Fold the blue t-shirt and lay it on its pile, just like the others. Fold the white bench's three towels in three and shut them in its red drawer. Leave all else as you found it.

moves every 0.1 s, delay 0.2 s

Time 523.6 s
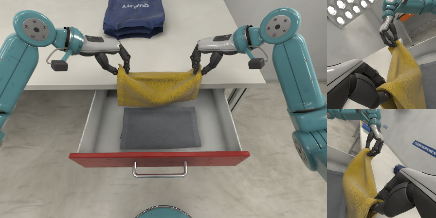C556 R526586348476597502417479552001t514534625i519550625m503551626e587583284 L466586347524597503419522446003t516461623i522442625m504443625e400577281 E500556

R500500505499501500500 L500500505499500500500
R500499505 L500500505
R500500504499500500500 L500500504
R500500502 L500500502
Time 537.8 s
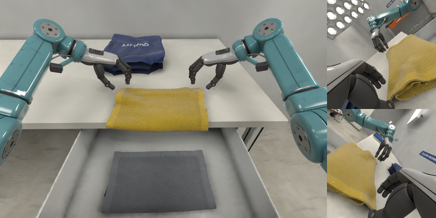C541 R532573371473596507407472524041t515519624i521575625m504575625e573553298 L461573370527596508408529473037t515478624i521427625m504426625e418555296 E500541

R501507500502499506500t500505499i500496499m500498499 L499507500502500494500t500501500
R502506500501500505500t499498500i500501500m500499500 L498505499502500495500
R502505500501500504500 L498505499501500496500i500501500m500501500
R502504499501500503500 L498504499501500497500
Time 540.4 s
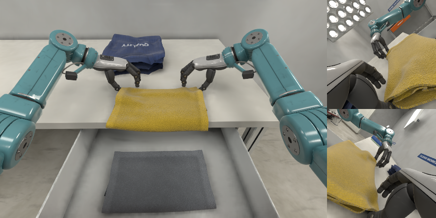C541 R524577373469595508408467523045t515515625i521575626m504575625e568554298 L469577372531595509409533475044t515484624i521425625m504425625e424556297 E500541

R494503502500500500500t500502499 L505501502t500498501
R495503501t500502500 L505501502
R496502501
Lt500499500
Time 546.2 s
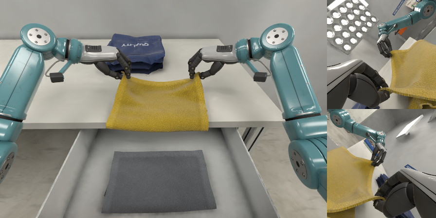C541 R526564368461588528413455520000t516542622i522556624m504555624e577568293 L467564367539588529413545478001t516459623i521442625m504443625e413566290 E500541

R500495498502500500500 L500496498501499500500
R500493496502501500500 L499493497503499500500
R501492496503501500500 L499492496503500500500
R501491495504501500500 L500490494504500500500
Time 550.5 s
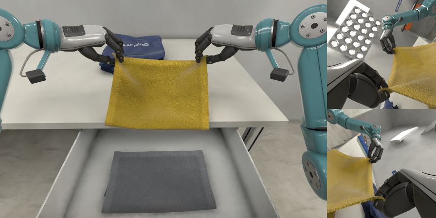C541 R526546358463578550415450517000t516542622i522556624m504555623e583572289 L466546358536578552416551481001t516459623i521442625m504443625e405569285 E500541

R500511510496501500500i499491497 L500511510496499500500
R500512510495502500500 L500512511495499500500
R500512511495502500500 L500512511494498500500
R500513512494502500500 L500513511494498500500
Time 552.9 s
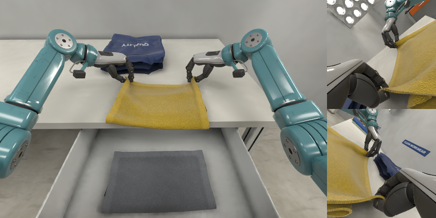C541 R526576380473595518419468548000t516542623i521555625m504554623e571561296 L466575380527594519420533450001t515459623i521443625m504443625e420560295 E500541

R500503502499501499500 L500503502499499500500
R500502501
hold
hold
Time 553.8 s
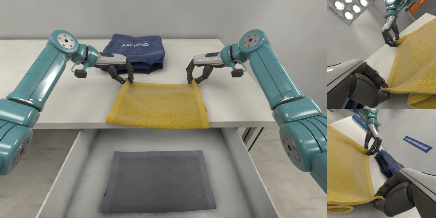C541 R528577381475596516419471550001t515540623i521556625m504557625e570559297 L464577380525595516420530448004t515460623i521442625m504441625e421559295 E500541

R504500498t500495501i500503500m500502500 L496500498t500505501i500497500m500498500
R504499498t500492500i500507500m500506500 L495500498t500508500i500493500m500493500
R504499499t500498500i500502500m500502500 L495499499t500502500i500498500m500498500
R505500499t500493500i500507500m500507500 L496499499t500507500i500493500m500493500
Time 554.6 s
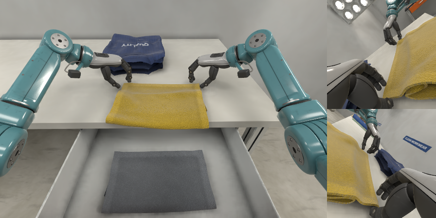C541 R531577380475596516419470550029t515525624i521569625m504569625e573560296 L461577379525595516420530448031t515476624i521430625m504430625e418560295 E500541

R504500499t500498500i500502500m500502500 L495500499t500503500i500498500m500498500
R503499499499499499500t500494500i500506500m500506500 L496499499500500501500t500506500i500495500m500495500
R503499500t500498500i500502500m500502500 L497499500499501502500t500502500i500498500m500499500
R503498500499499498500t500496500i500504500m500504500 L498498500t500503500i500497500m500497500
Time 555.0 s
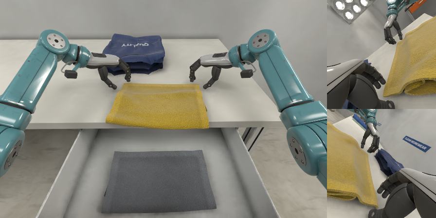C541 R533577379475596516418471550039t515520624i521574625m504574625e574561296 L459577378525595516420530448041t515481624i521425625m504425625e417560294 E500541

R503498500499499498500i500502500m500502500 L498498499498501502500i500498500
R503497499498499497500t500497500i500502500m500502500 L497497499498502503500t500503500i500498500m500498500
R503496498498498497500t500497500i500502500m500502500 L497495499498502503500i500498500m500498500
R502493497498497497500 L498493497498503503500i500498500
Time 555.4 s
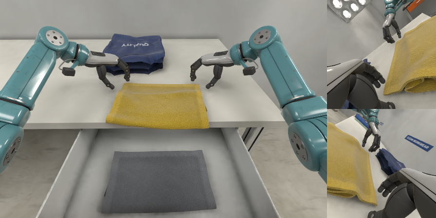C541 R535576379478597513417475549047t515516624i521578625m504578625e574557297 L458576378522597513418525449047t515484624i521422625m504422625e418557295 E500541

R501491495498496496500t500498500i500502500m500502500 L498492495498503503500t501502500i500498500m501498500
R500488492498496496500 L499488492498504504500
R500486489498495496500t500498500i500502500m500502500 L499486489498505504500t500502500i500498500m500498500
R501486486498495497500 L500486486499506503500
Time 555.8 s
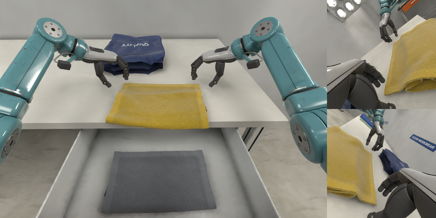C541 R535573377482598510413480546051t515514624i521580625m504580625e573554298 L457573376518598510415521452051t515486624i521420625m504420625e419554296 E500541

R501488485499495497500 L501489485499506503500t500502500
R500491484499495497500 L501492484498505503500i500499500m500499500
R500493484499495498500t501499500i500501500m500501500 L501492483499505502500
R499494483499495499500 L501494483499505501500
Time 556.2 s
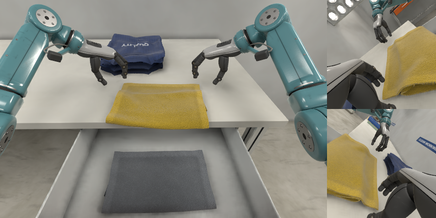C541 R536568371486599507409485540054t515512624i521581625m504581625e574552298 L457568370514599507410516459054t515488624i521419625m504419625e417552296 E500541

R499495483499495499500t500499500 L502495483499505501500t500501500i500499500m500499500
R499496484499496499500t500499500 L502496484499504501500
R499497485499496499500t500499500i500501500m500501500 L502497485499504501500
R498498486499496499500 L501498487499503501500
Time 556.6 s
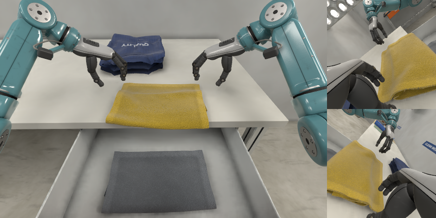C541 R535565364488599505407487533055t515512624i521582625m504582625e576555297 L457565363512599505407513465056t515489624i521418625m504418625e415554295 E500541

R498499488499497499500 L501498488500503501500
R499499490500498499500 L501499490
R499499491500498500500t500499500 L501499491499502500500i500499500m500499500
R499499493500498500500 L501499492499502500500
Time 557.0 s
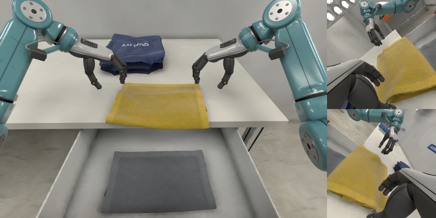C541 R535564358490599504405489529057t515511624i521583625m504583625e578557296 L458564357511599504406512469057t515489624i521417625m504417625e412556294 E500541

R499500494 L501500494
R500500496499499500500 L501500497500501501500
hold
hold
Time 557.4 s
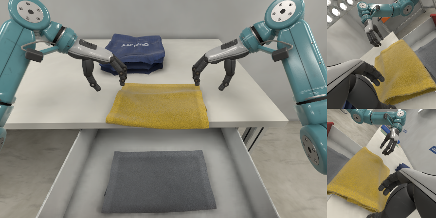C541 R535564355490599503404489527057t515510624i521583625m504583625e579559295 L458564354510599503405511471058t515489624i521417625m504417625e411557293 E500541

hold
R499500496 L500500496
R499500491500500499500 L500500491
R500501487 L500501487499500500500
R499501485499499500500 L500501484499501500500e490505494
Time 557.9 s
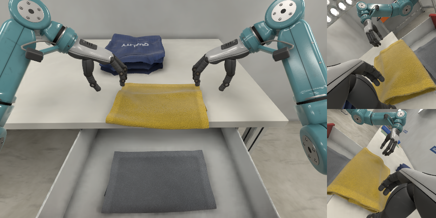C541 R534564355490599503404489526057t515510624i521583625m504583625e579559295 L458564354510599503405511471058t515489624i521417625m504417625e411557293 E500541

R499502481e511508494 L501502481499501500500
R499501477499499499500e518506492 L501502477498501500500
R499503473498499499500e523505490 L502503473498501500500
R499504470498498500500e521507489 L501504470498502501500
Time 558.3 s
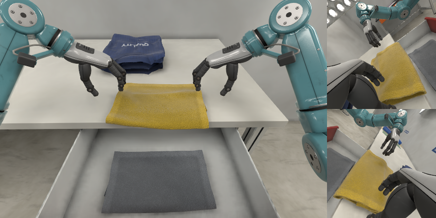C541 R534565347491600502404490526057t515510624i521583625m504583625e585564292 L458565346510600502405510472058t515489624i521417625m504417625e406562289 E500541

R498506467497498500500 L501505467498502501500
R498507467 L501506467497502500500
R498508468497499500500e518508487 L501509468497501500500
R499509470497499500500e520505486 L501510470497501500500
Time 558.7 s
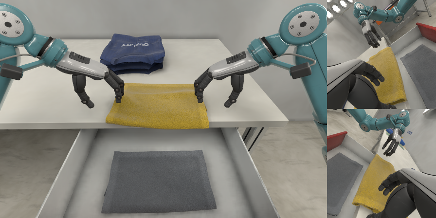C541 R534566335491600500403492524057t515510624i521583625m504583625e591566288 L459566335509600500404508474058t515489624i521417625m504417625e402566286 E500541

R499510473497499500500 L501510473
R499511477498499500500 L501510477498501500500
R499510481498499500500 L501509481498501500500
R500508485498499500500 L501508485498501500500
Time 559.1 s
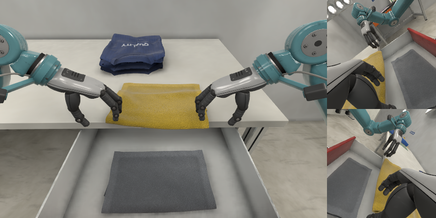C541 R533571321492600496403493523057t515510624i521583625m504583625e598571281 L459570320509600497404508475058t515489624i521417625m504417625e397572278 E500541

R500506488 L500506488498500500500
R500505491 L500505491
R500502495499500500500 L501503495
hold
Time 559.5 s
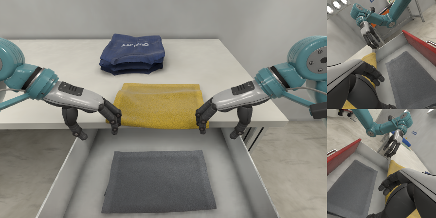C541 R533573315492599494403493522057t515510624i521583625m504583625e600573279 L459573315509599494403507475058t515489624i521417625m504417625e395574276 E500541

L500500500
hold
R500501500
L500501500
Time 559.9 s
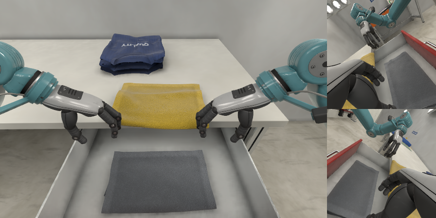C541 R533574314492599493403494522057t515510624i521583625m504583625e600574278 L460574313509599494403507475058t515489624i521417625m504417625e395575275 E500541

R500501500e500498496 Le501498496
Re500495493 L500501501e501495493
R500501500e500493491 Le501493491
Re500492490 Le500492490
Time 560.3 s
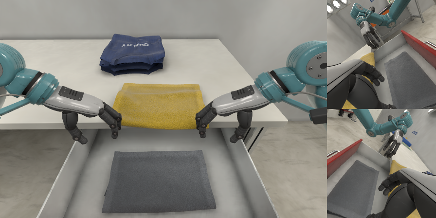C542 R533576315492599493403494522057t515510624i521583625m504583625e600575278 L460575314509599494403507475058t515489624i521417625m504417625e395576275 E500541

Re500490488 L500502500e500490488
Re500488487 Le501488487
Re499487486 Le501487486
Re499486486 Le502486486
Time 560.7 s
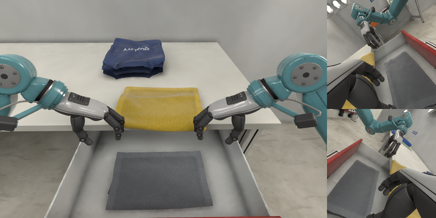C541 R533582319492599493403494522057t515510624i521583625m504583625e600578278 L460582318509599494403507475058t515489624i521417625m504417625e395579275 E500541

Re498485486 Le502485487
Re498485487 L500500500e502485487
Re498485488 Le503485488
R500500500e498485488 Le503485488
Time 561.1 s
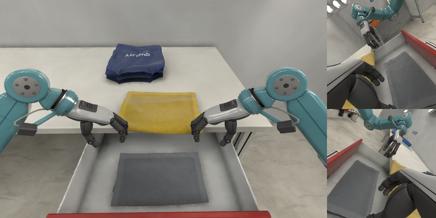C541 R533593324492599493403494522057t515510624i521583625m504583625e599581277 L460593324509599494403507475058t515489624i521417625m504417625e396582273 E500541

Re497485489 L500500500e503485489
Re498487491 Le502486491
Re498489492 L500500500e502489493
R500499500e498491494 Le502491494
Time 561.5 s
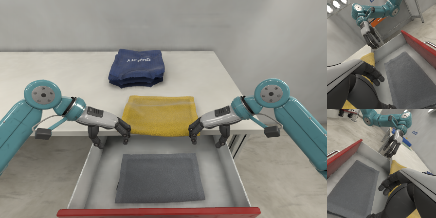C541 R533602329492599493403494522057t515510624i521583625m504583625e598583277 L460601328509599494403507475058t515489624i521417625m504417625e397585274 E500541

Re498493496 L500499500e502493496
L500498500e501495498
L500499500
hold
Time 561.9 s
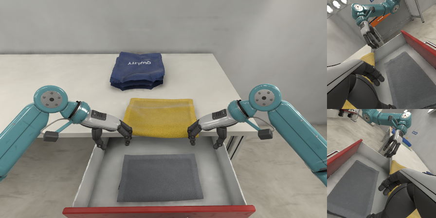C541 R533606331492599493403494522057t515510624i521583625m504583625e598585277 L460605330509599494403507475058t515489624i521417625m504417625e398586274 E500541

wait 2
R500501498 L500502497
R500505495 L500505495499501500500
R499508492499500500500 L501508493
R499510491499499500500 L501510491
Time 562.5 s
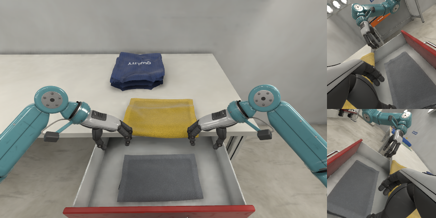C541 R533606330492599493403494522057t515510624i521583625m504583625e598585276 L460606329509599494403507475058t515489624i521417625m504417625e397586273 E500541

R499514489499499500500 L501513489499500500500
R500517488499499500500 L501516488498501499500
R500520487498499500500 L501520487
R500523488 L501523488499501500500
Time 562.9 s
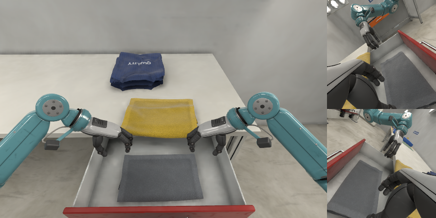C541 R532611327492599492403494522057t515510624i521583625m504583625e599587273 L460610326509599492403506476058t515489624i521417625m504417625e397588270 E500541

R499524489499500500500 L501525489499500500500
R499524490499500501500 L501525490498500500500
R499523491 L500524491
R500522493499500500500 L500522493
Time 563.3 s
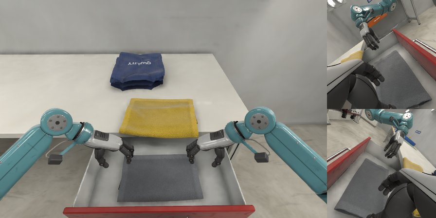C541 R532621321492599490402494521057t515510624i521583625m504583625e600592267 L461621320509599490403507477058t515489624i521417625m504417625e396592263 E500541

R500519495 L500518495
R500515496 L501515497
R500511498 L501511498499500500500
R500509499 L500509498
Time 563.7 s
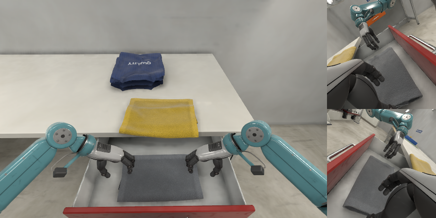C541 R532630318491599488402494521057t515510624i521583625m504583625e600594263 L461630317509599489403506477058t515489624i521417625m504417625e396595260 E500541

R500505499499500500500
L500502500
R500500500
hold
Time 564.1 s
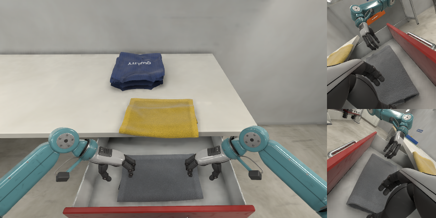C541 R532633317491599488402494521057t515510624i521583625m504583625e600595263 L461633317509599488403506477058t515489624i521417625m504417625e396595259 E500541

E500502
E500517
E500540
E500558
E500556
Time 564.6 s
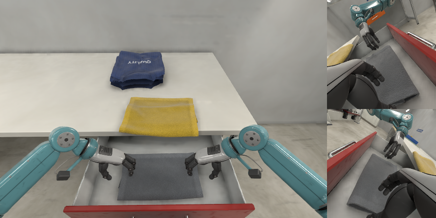C542 R532633318491599488402494521057t515510624i521583625m504583625e600595263 L461633317509599488403506477058t515489624i521417625m504417625e396595260 E500542

hold
hold
hold
hold
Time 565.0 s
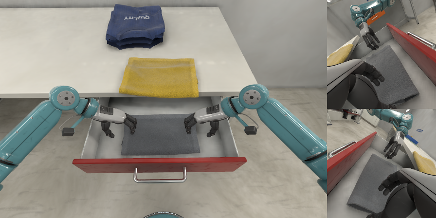C555 R532629320491599488402494521057t515510624i521583625m504583625e600591266 L461629320509599488403506477058t515489624i521417625m504417625e396591262 E500555

hold
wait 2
R499502502 L500502500
R497505503501500501500 L501505499500500499500
R496510504501500502500 L501510499501500498500
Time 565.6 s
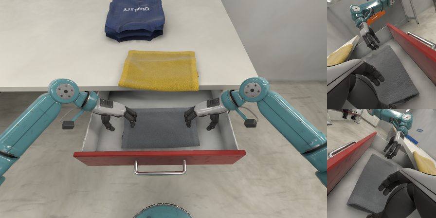C556 R532629321491599488402494521057t515510624i521583625m504583625e600591266 L461629320509599488403506477058t515489624i521417625m504417625e396591263 E500556

R497513504 L501513499501500498500
R498515502500500501500 L500515499
R499515501 L500515500
R500512500 L500513500
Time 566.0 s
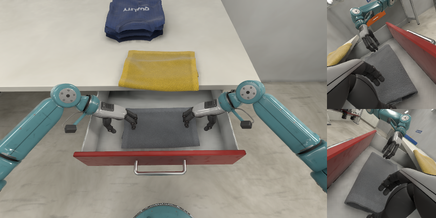C556 R531633323490599488403492521057t515510624i521583625m504583625e598592266 L461633320511599489403508477058t515489624i521417625m504417625e397592261 E500556

R501509500 L501509500
R500505500 L500505500
R500503500 L500503500
R500503500 L500503500
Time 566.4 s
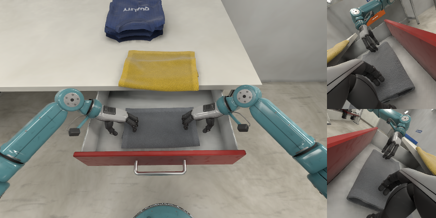C556 R531638323489599488403492521057t515510624i521583625m504583625e596593265 L461638320511599489403509477058t515489624i521417625m504417625e398594260 E500556

R500504500 L500503500
R500504500 L500504500
R500504500m501500500 L500504500
R500504500 L500503500
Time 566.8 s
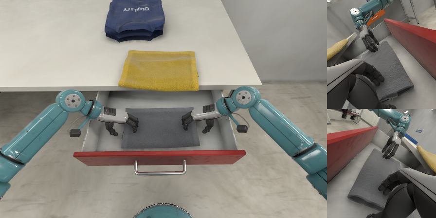C556 R531639323489599488403492521057t515510624i521583625m504583625e596594265 L461639320511599489403509477058t515489624i521417625m504417625e399594260 E500556

L500503500
R500503499m500501500 Lm500500501
Ri499501500
hold
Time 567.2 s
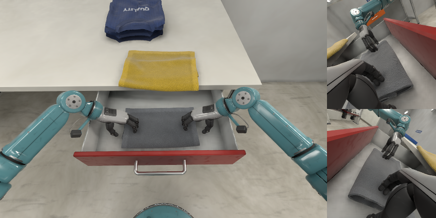C556 R530640323489599489403491521057t515510624i522583625m504583625e596594265 L461640320512599489403509477057t515489624i521417625m504417625e399594260 E500556

Rm500501501
Rt500502500i500498500m500499501 Lt500498500i500502500m500502500
Rt500505500i500497500 Lt500495500i500503500m500501500
R499502500t500503500i500498500m500498500 L500501500500500500500t500498500m500502500
R498502500500500500500t500502500i500498500m500499500 L501501500t500498500m500501500
R498502500t500506500i500495500m500497500 L502502501500499499500t500494500i500505500m500503500
R498502500500500501500t500504500m500496501 L502502501t500496500m500504500
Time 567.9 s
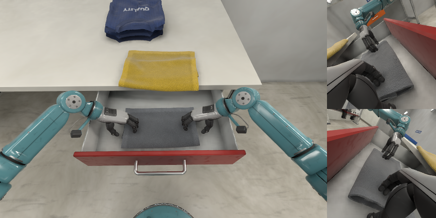C556 R530640323488599489403491521053t515514624i521581625m504581625e596594265 L462640320512599489403510477053t515486624i521419625m504418625e399594260 E500556

R498502500t500504500i500495500m500496501 L502501501500500499500t500496500i500505500m500504500
R498502500499501501500t500503500i500496500m500496501 L502501501t500498500i500505500m500504501
R498502500499501501500t500501500i500499500m500500501 L502501501500500499500t500497500i500505500m500504501
R498502500500500501500t500507499i500496500m500499500 L503502500t500496500i500505500m500504500
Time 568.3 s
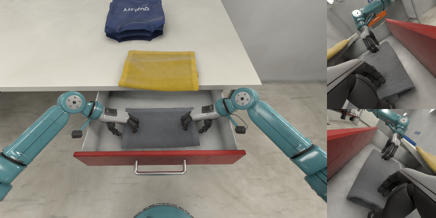C556 R529640323487599490403489521045t515517624i521577625m504577625e595594265 L462640320514598490404511476045t515482624i521422625m504422625e399595260 E500556

R498502500500500501500t500503500i500496500m500496500 L503502500500499498500t500496500i500505500m500505500
R498502500500500502500t500504500i500495500m500496500 Lt500496500i500504500m500505500
R498502500500500502500t500503500i500495500m500496500 L502502500500500498500t500496500i500505500
R498502500500500502500i500495500m500496500 L502502500500500498500t500496500m500504500
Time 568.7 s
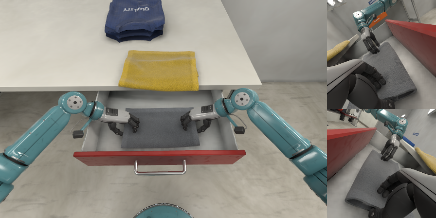C556 R528640323484598490403487522035t515522624i521573625m504573625e595595264 L464640320517598490404514476035t515478624i521428625m504428625e400595259 E500556

R498502500500501502500t500503500i500495500m500496501 L502502500500500498500t500497499m500501500
R498502500500501503500t500503500i500495500m500497501 L502502500501500497500t500490498i499507499m500503500
R498502500501500503500t500503500i500495500m500496501 L502502500501499496500t501485496i499510497m500505499
R498503500501500503500t500504500i500495500m500496500 L502502501501499496500t501486496i499510497
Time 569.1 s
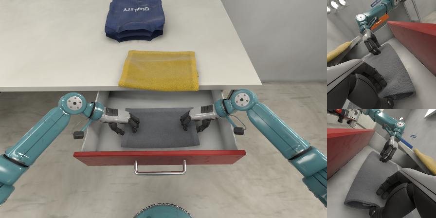C556 R527640323481598490404483522029t515525624i521568625m504569625e594595264 L465640321519598491404517476028t515475624i521432626m504431625e400596259 E500556

R498503500500501504500i500494500m500495500 L502502501500499497500t501490497m500504499
R498502500t500504500m500495500 L502501500500500498500i500506499
R498502500t500505500i500494499 L503501500t501494499m500502500
R498502500m500495500 L503501501i500506499m500502500
